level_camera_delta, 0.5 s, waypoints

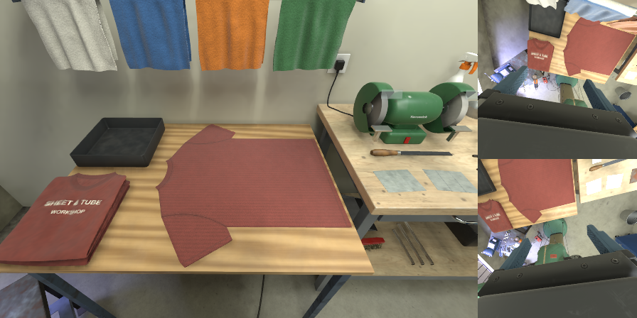R 190 -183 468, 0 100 0, 100 0 0, 110. L -411 -183 661, 0 100 0, 100 0 0, 110. Base. Head 0 41. Camera 1433, 0 66 75, 100 0 0

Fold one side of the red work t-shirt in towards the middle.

R500499498500500500500 L509538514497506500500 E501500
